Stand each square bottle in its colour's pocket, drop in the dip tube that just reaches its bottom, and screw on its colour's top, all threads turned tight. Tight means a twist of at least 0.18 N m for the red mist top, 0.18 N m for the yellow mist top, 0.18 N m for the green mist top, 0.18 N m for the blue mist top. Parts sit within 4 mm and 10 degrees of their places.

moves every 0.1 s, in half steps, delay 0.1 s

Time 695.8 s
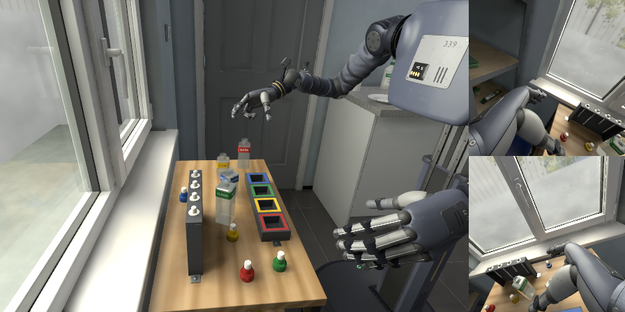C526 R517569466478557421404500526096t515488623i524605624m506606625r490540575l479538576e615559544 L551568335442557558571500571096t515512623i521394624m504394625r487393622l472396602e661584350

Rl500501484
Rr500500498
R496508499500494500500t500508501i500489501m500492500r500500499l500500497
R486522499503484500500t500512501i500486501m500488500
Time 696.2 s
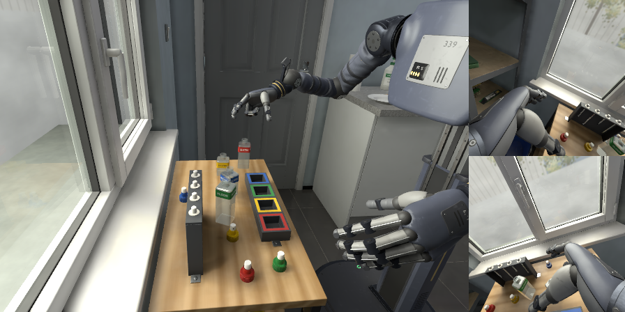C526 R516569466480557420403500525096t515490624i524602625m506604625r490540567l479539560e614558545 L551568334442557558571500571096t515512623i521394624m504394625r487393622l472396602e661584350

R474534500504476501500t500507501i500494500m500488500
R467544500506470499500t500505500i500497500m500495500
R464550500506466499500t500504500
R461550505506466499500t500515501i499492501m500496500r500500498l501501498e434472497
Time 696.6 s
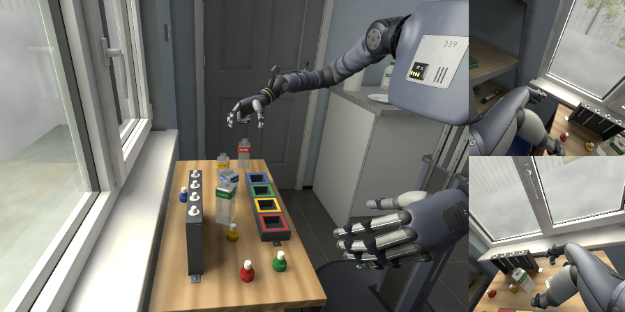C526 R511579465498560420400500503078t515500624i524592626m506593625r490540566l478539560e600545551 L551568335442557558571500571096t515512623i521394624m504394625r487393622l472396602e661584350

R459550506507468501500t500504500i500498500m500497500r500500499l501500500e452522470
R464550500506466502500t500498500i500501500m500499500l500500501
R465550496506464502500r500500501
R465550496506464502500
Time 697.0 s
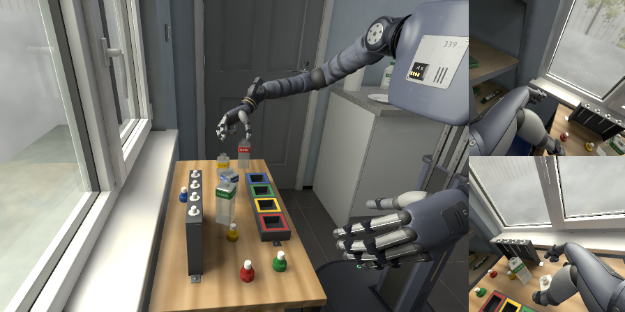C526 R503590466518564425403500477073t515503625i524591626m506591625r490540566l479539560e590553541 L551568335442557558571500571096t515512623i521394624m504394625r487393622l472396602e661584350

R464550497506466502500
R464550497506466502500
R466550499506466505500
R466552499506466505500
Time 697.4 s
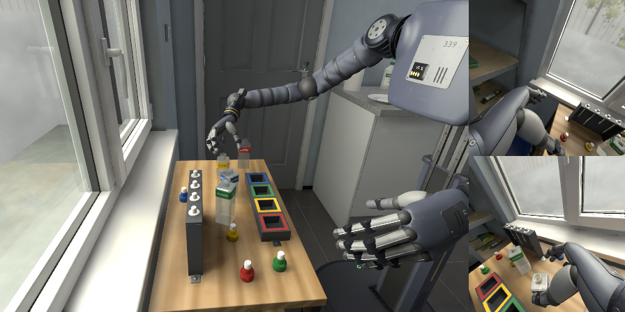C526 R496601466536567434412500452074t515502625i524591626m506591625r490540566l478539560e575558526 L551568335442557558571500571096t515512623i521394624m504394625r487393622l472396602e661584350

R470546499506470502500
R476536499506476502500
R486524499503486502500
R496510502502494501500
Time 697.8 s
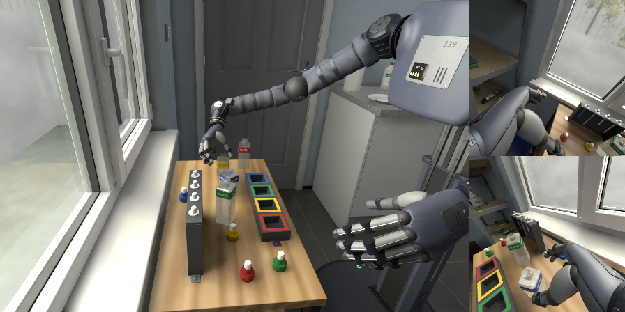C526 R491609465546569444423499437074t515502625i524591626m506591625r490540566l478539560e561554510 L551569334442557558571500571096t515512623i521394624m504394625r487393622l472396602e661584350

hold
R500500503
hold
R505508494t500503500i500497500m500495500
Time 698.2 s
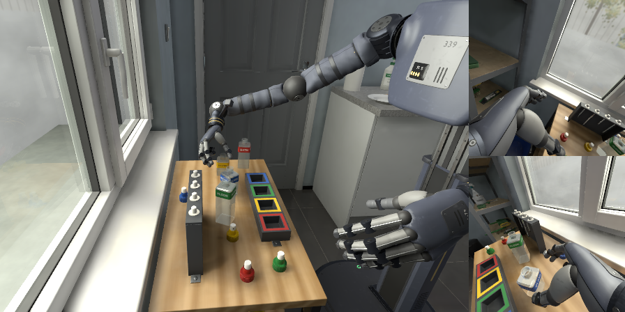C526 R491610466546569444423500436074t515502625i524591626m506591625r490540566l478539560e560554510 L551568335442557558571500571096t515512623i521394624m504394625r487393622l472396602e661584350

R514524483
R521536473t500503500m500495500
R527542465t500503500i500497500m500495500
R529538467t500503500m500495500
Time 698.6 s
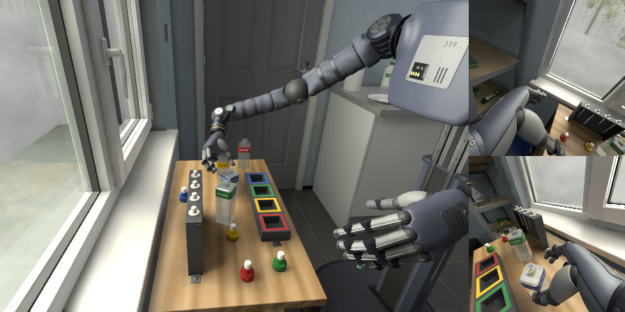C526 R495617460546569445423500436066t515506625i524588626m506585625r490540566l478539560e564558508 L551568335442557558571500571096t515512623i521394624m504394625r487393622l472396602e661584350

R526528470t500503500i500497500m500495500
R517516478t500503500i500497500m500495500
R507506491500498500500t500503500i500497500m500495500
Rt500503500i500497500m500495500
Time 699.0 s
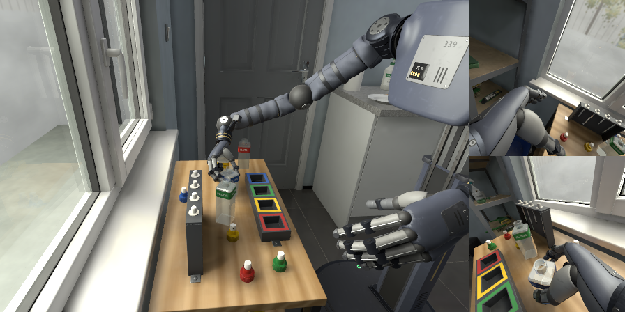C526 R499621456546569445424500436057t515509625i524584626m506578625r490540566l478539560e567562508 L551568335442557558571500571096t515512623i521394624m504394625r487393622l472396602e661584350

R500500500500500500500t500504500i500496500m500495500
R500500500i500496500m500495500
Rt500504500i500495500m500495500
Rt500499500i500495500m501500500
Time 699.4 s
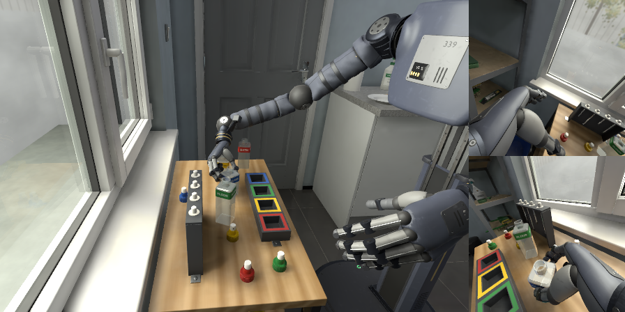C526 R499621456546569445424500436050t515512625i524579626m506574626r490540566l478539560e567562508 L551568335442557558571500571096t515512623i521394624m504394625r487393622l472396602e661584350

Ri500494500
R502484501i500494499m500501499
R503454502500504500500i500493500
R513440510500512503500t500502500i500499500m500499500e540496569
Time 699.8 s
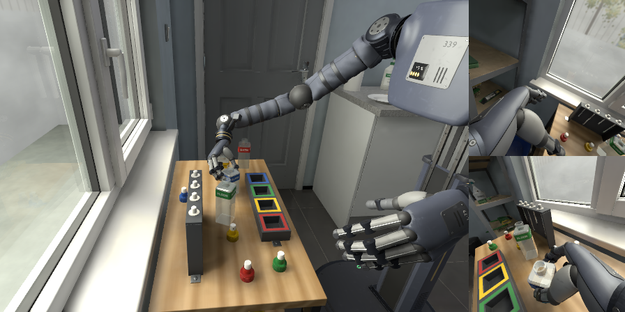C526 R499616456546569444423500437049t515510625i524572626m506575625r490540566l478539560e569562512 L551569334442557558571500571096t515512623i521394624m504394625r487393622l472396602e661584350

R532446520502522504500t500509499i500498499m500496499r500500499l500500499
R549456525502528504500t501515499i499496499m500494499r500500497l501500497
R559466528501532506500t501516498i499493498m500493498
R565476530501536506500t501514498i499492498r500500497l501501497
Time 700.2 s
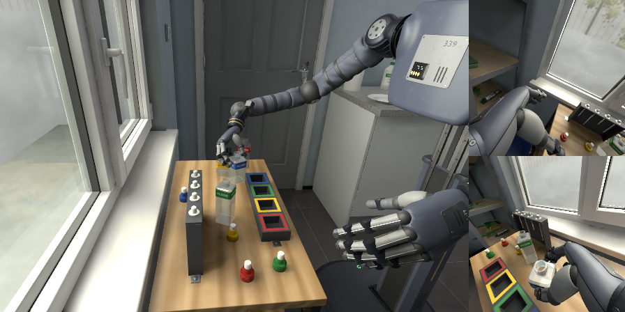C526 R508607461531572438411498454045t515513624i524573625m507573625r490540564l479539557e586560533 L551568335442557558571500571096t515512623i521394624m504394625r487393622l472396602e661584350

R567480532501536506500t501515498i499490498m499491498r500500497
R567484532501534506500r500500497l500500498
R565492530501534506500r500500497l500500498
R557502524501530506500
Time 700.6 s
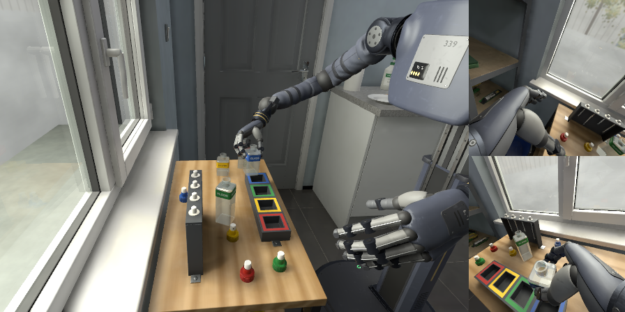C526 R522604468510574434402494479044t515513624i523572625m506572625r491540560l479540555e603548550 L551568335442557558571500571096t515512623i521394624m504394625r487393622l472396602e661584350

R537522514500518503500m500493498r500501497l500501498
R521536506500510500500
R508524503
R502508501r499501499l500501498
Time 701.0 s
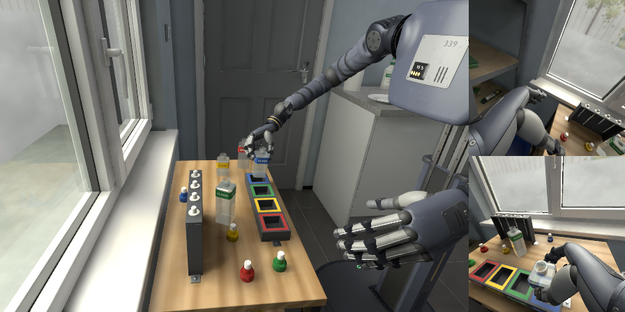C526 R527609471502574433401493489044t515513624i523572625m506572625r491541558l479541553e610548551 L551568334442557558571500571096t515512623i521394624m504394625r487393622l472396602e661584350

hold
hold
R497498495507498501500r500501499
R492500494512500501500
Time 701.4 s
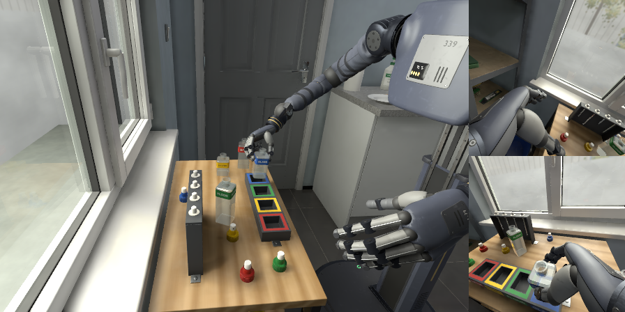C526 R527609470502576435401493488044t515513624i523572625m506572625r490542557l478542551e610549550 L551568335442557558571500571096t515512623i521394624m504394625r487393622l472396602e661584350

R492508497510502500500e503518490
R497514500e495506496
R500514500e498504499
R503512500e502504497
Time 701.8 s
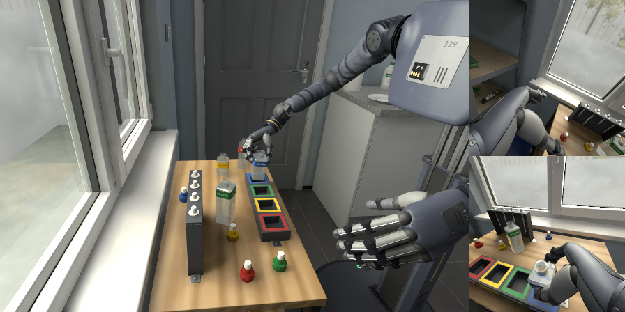C526 R526611470502579438401493489044t515513624i523572625m506572625r490542556l478542551e610552549 L551568335442557558571500571096t515512623i521394624m504394625r487393622l472396602e661584350

R504506498498500499500e501502498
R506506495495500496500e497498500
R502510497493498492500e484490505
R494514505493498489500e472484506
